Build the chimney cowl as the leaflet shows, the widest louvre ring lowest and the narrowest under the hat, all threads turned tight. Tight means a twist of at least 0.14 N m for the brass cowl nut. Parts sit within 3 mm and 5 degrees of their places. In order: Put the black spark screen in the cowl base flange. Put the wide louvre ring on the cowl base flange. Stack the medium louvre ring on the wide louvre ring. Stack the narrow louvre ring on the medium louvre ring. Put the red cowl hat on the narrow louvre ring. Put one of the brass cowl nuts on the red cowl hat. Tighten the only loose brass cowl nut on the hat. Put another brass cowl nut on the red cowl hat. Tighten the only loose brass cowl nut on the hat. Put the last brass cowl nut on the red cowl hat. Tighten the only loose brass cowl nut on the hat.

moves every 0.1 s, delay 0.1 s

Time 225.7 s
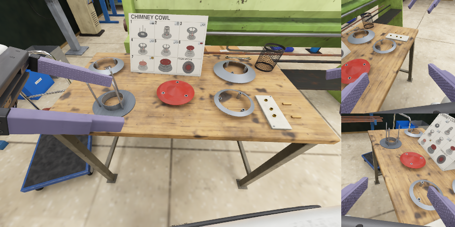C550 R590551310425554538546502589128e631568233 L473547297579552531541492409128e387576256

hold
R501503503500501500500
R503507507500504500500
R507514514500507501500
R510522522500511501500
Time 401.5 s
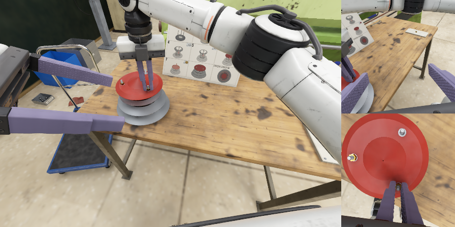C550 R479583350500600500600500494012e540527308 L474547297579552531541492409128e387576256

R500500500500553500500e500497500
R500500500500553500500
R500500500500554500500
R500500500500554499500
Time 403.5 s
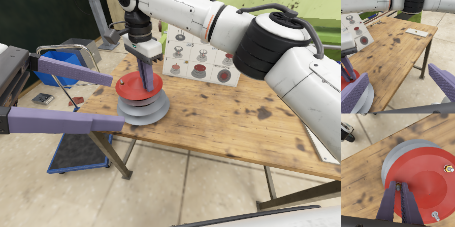C550 R479583350500600500447500585012e540526307 L474546297579552531541492409128e387576256

R500499500500542500500
R500499500500521500500
hold
hold
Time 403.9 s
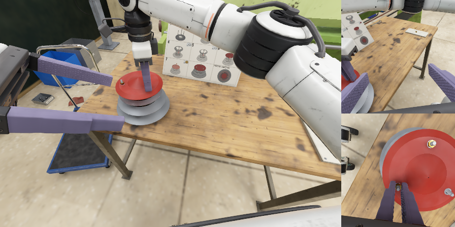C550 R479583350500600500482500598012e540526307 L474546297579552531541492409128e387576257

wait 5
R500498500500501500512
hold
hold
hold
hold
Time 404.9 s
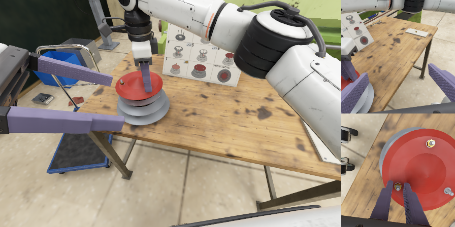C550 R479582350500600500483500599024e540526307 L474546297579552531541492409128e387576257

hold
R500501500499488500500
R501501500499466500500
R501501500500451500500
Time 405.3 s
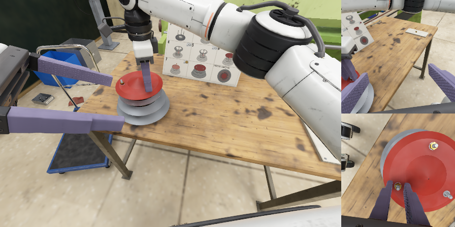C550 R479583350500600499460501592024e539526307 L474546297579552531541492409128e387576257

R500500500500447500500e501498499
R500500500500447500500
R500500500500447500500
R500500499500447500500
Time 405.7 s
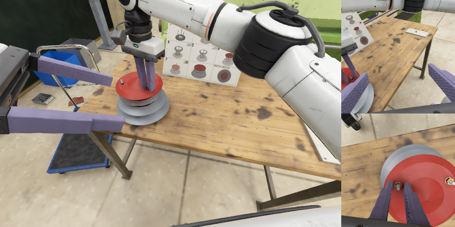C550 R479583350500600500406500534024e539526307 L474546297579552531541492409128e387576257

R500500500500447500500
R500500500500447500500e499499500
R500500500500447500500
R500499500500447500500
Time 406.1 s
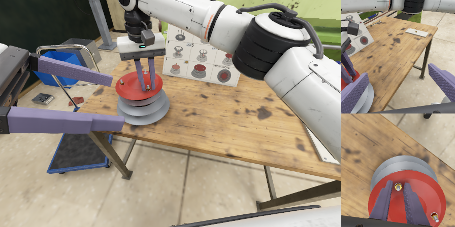C550 R479583350500600500411500455024e539527307 L474546297579552531541492409128e387576257

R500500500500447500500e500500500
R500499500500459500500
R500496500500481500500
R500491500500495500500
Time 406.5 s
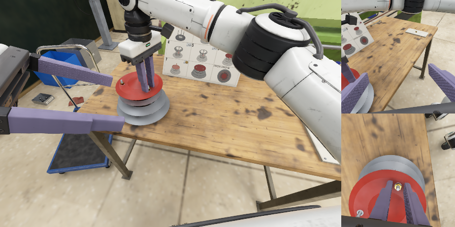C550 R479582350500600500449500414024e539527307 L474547297579552531541492409128e387576256

R500485500
R500482500
R500482500
R499484500
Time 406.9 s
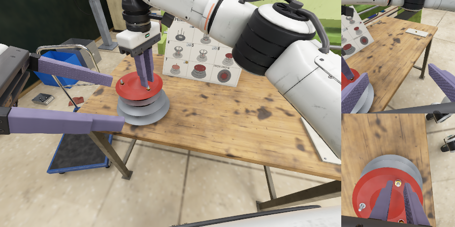C550 R479575350500600500450500413024e538523306 L474547297579552531541492409128e387576256

R500489500
R500494500
hold
hold
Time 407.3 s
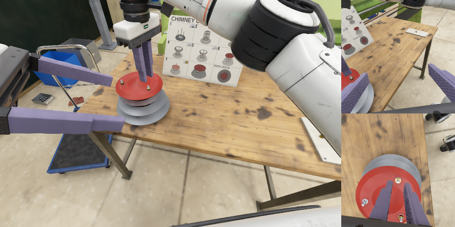C550 R479572350500600500450500414024e537521306 L474546297579552531541492409128e387576256

hold
hold
hold
R500501500
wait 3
R508501500
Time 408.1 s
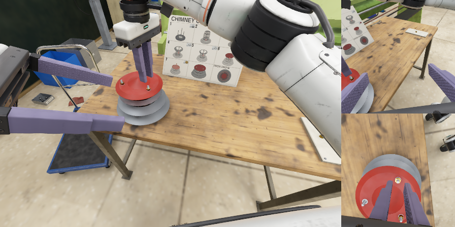C550 R479572350500600500450500414024e537521306 L474546297579552531541492409128e387576256

R518503499e524500507
R531504498e541500508
R543505498
R550507497
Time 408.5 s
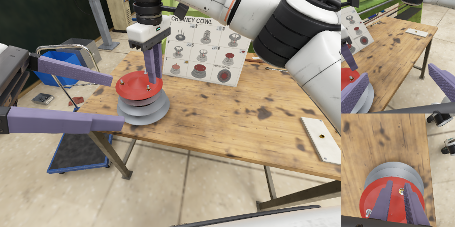C550 R492573350500600500450500413024e553522309 L474546297579552531541492409128e387576257

R552508497
R553508497
R553507497499500500500
R553507497e547505490
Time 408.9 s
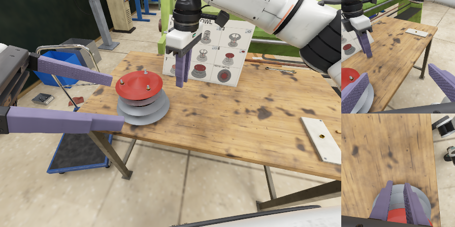C550 R515577348500600500450500414024e577526308 L474546297579552531541492409128e387576257

R553508497
R552509497
R552509496
R553509496
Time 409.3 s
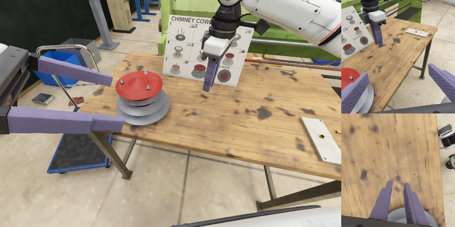C550 R539581347499600500450500414024e597530302 L474546297579552531541492409128e387576256

R553509496
R552509495e535504475
R552509494e533502473
R552509493
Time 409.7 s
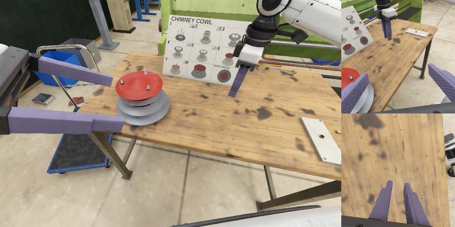C550 R562585345500600500450500414024e612532291 L474547297579552531541492409128e387576256

R552510492
R552510490500500500500
R551509488
R550509486
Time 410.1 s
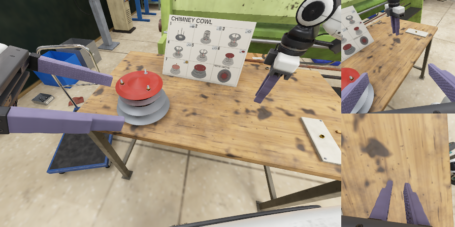C550 R585589341499600500450500414024e624535277 L474546297579552531541492409128e387576257

R550510486
R550510485
R550509483
R550508482
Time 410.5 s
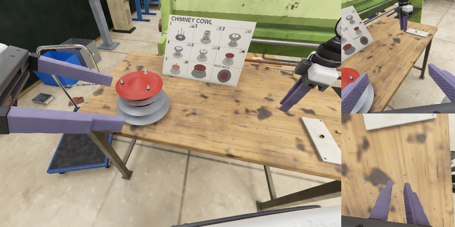C550 R608594334499600500450499413024e632536263 L474546297579552531541492409128e387576257

R550508481500499500500
R549509480
R548509480
R546508480500500499500
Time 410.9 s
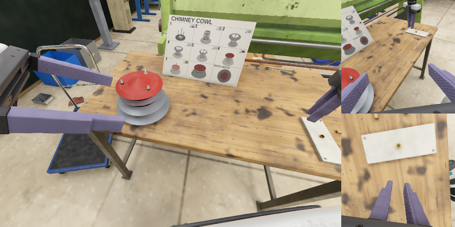C550 R630597325499600500451499413024e636536251 L474546297579552531541492409128e387576257

R542507481
R532505486
R520503491
R509501496
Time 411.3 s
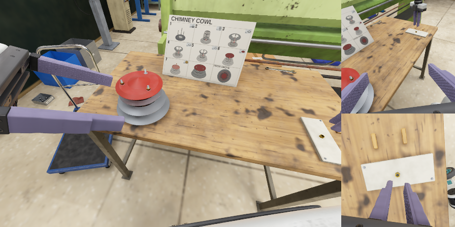C550 R644600319499600500451499413024e637535244 L474546297579552531541492409128e387576257

R503500499
hold
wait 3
R499500501
hold
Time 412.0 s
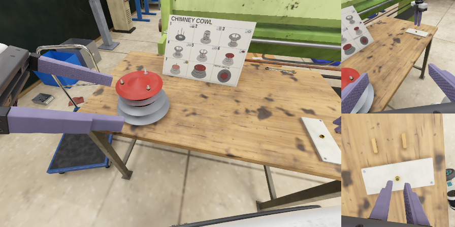C550 R645600319500600500451500413024e637535244 L474546297579552531541492409128e387576257

hold
hold
R500503500500499500500
R500508500
R500516500500498500500
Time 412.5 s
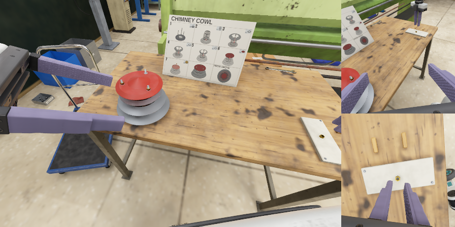C550 R645601319500600500451500413024e637535244 L474546297579552531541492409128e387576257

R500522500500497500500
R500524501500497499500
R500522501
R500517500500499500500
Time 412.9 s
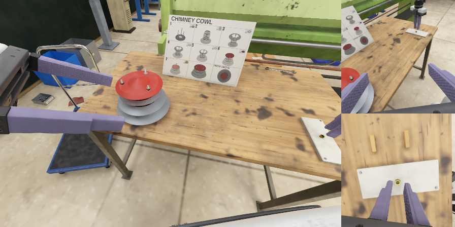C550 R644610319500600500455500411024e637536245 L474546297579552531541492409128e387576257

R501512499
R501508500
R500505500
hold
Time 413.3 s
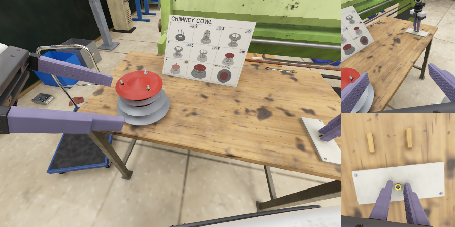C550 R645615319500600500455500411024e637536245 L474546297579552531541492409128e387576257

hold
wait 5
R501500500500499500484
hold
R500500500500500500500
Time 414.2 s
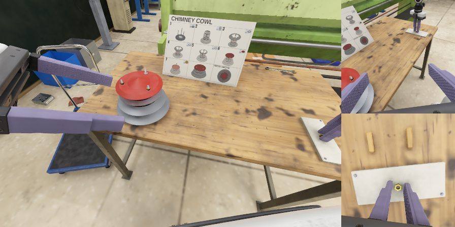C550 R645615319500600500456500410024e637536245 L474546297579552531541492409128e387576257

hold
hold
hold
R500497500
R500493500
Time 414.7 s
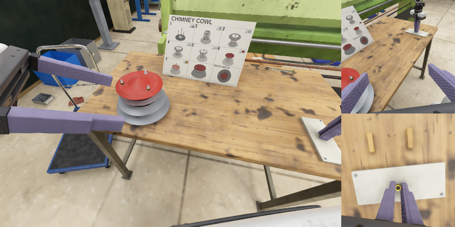C550 R645615319500600500456500410012e637536245 L474546297579552531541492409128e387576257

R499487500
R498480501500499500500
R493477506500496500500
R486479512499491500500
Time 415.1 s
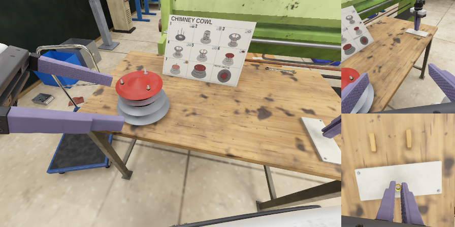C550 R644608319500600500457500410012e637536245 L474546297579552531541492409128e387576257

R479482518499487500500
R473484523499484500500
R470485524500482500500
R470485523500482500500e493497524 Le500500500
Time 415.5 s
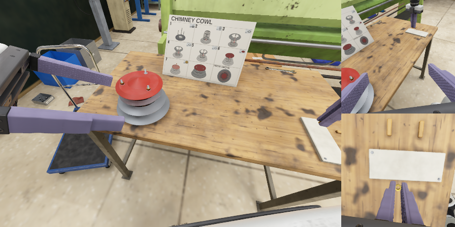C550 R634600328500600499477499403012e635537255 L474546297579552531541492409128e387576257

R470485522500482501500
R471484522501481501500
R471486521501481500500
R471485520501482500500
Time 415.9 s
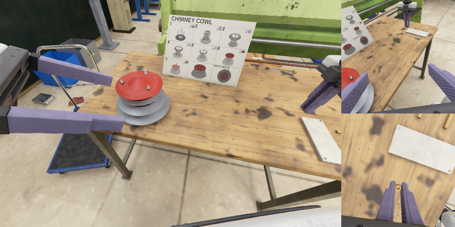C550 R621593337500600500506500400012e631535265 L474546297579552531541492409128e387576257

R471484519501482500500
R471484519501482500500
R470485519502482500500
R470485518502482500500
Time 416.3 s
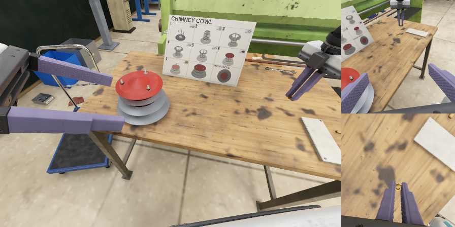C550 R608586346500600501534501406012e626534275 L474546297579552531541492409128e387576257

R471485517501482500500
R470485517501482500500
R469486517501481500500
R469486517502481500500
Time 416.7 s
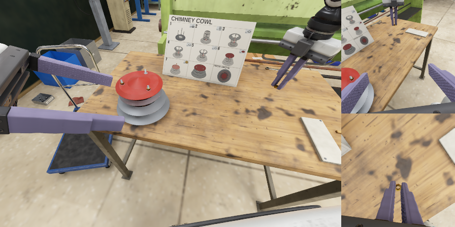C550 R594580354500600503559502419012e618531285 L474546297579552531541492409128e387576257

R470487516501483499500e481490518
R470488515501484499500
R475490512501486500500
R483494508500490500500
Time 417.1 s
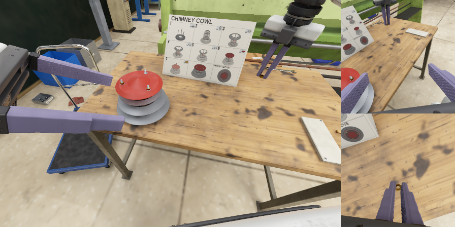C550 R581574360500600504578503437012e610527292 L474546297579552531541492409128e387575257

R491497505500495500500
R496499502
hold
hold
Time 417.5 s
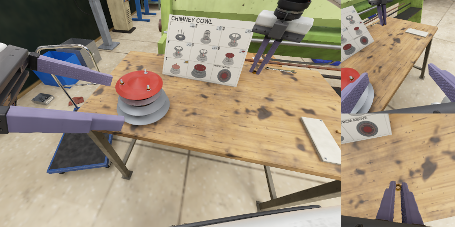C550 R577573362500600504582503443012e608527294 L474546297579552531541492409128e387575257

R500500500500499500500 B500500501
B500500508
R500500500500500500500 B500500520
R499500500 L499500500 B500500535
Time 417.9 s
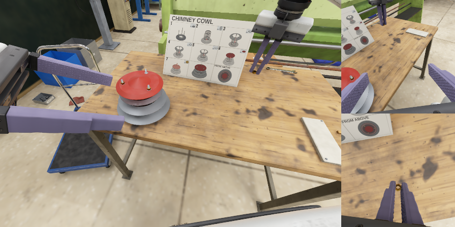C550 R577573362500600504583503444012e607527295 L474546297579552531541492409128e386575255

B500500548
R498500501 B500500558
L499500499 B500500565
B500500570
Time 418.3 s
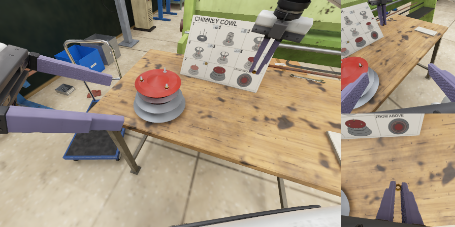C550 R577573362500600504582503443012e605527297 L473546297579552531541492409128e386576253

B500500572
B500500569
B500500564
B500500556
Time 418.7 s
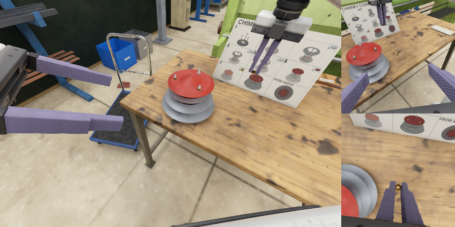C550 R577573362500600504582502443012e605527297 L473546297579552531541492409128e386576254

B500500546
B500500533
R501500499 L501500501 B500500519
R502500499
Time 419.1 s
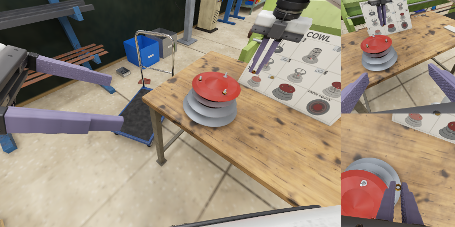C550 R577573362500600504582502443012e607527295 L473546297579552531541492409128e387576256

hold
L501500500
R500500500
hold
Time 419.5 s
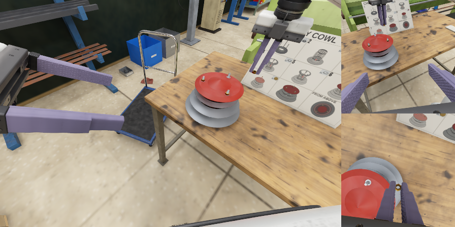C550 R577573362500600504582503443012e608527294 L474546297579552531541492409128e387575257

hold
R496499502500498500500
R490498505500495500500
R481496509499491499500
R474494512499487499500
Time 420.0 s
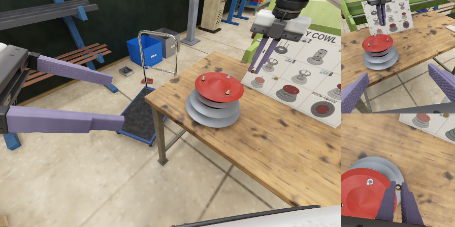C550 R574572364500600504585502448012e604526297 L474546297579552531541492409128e387575257

R470494513499486499500
R470495512498487500500
R477497509498490500500
R485499506499493500500
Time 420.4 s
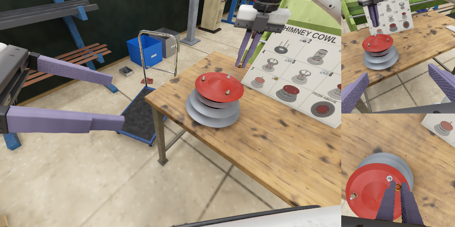C550 R561570369500600501594500466012e591524304 L474546297579552531541492409128e387575257

R493499503
hold
hold
hold
